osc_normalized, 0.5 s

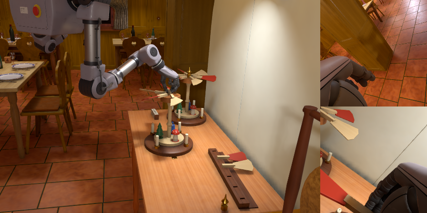R 408 -332 1106, 7 2 -100, 74 -68 4, 9, tips 16 33 124, 21 57 126, 5 56 125, -12 43 55, -28 40 51. L 593 425 1247, 0 0 -100, -100 0 0, 96, tips 15 12 123, 26 -105 124, 5 -106 125, -16 -106 122, -40 -102 103. Base. Camera -740 -1064 1526, 77 53 -35, 57 -82 3

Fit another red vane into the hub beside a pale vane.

[-0.001, 0.003, 0.080, 0.000, 0.000, 0.000, 0.60, 0.000, -0.035, 0.001, 0.007, 0.045, 0.001, 0.000, 0.044, 0.002, -0.001, -0.001, 0.014, -0.001, -0.007, 0.013, 0.000, 0.000, 0.000, 0.000, 0.000, 0.000, -1.00, 0.000, 0.000, 0.000, 0.000, 0.000, 0.000, 0.000, 0.000, 0.000, 0.000, 0.000, 0.000, 0.000, 0.000, 0.000, 0.000, 0.000, 0.000]
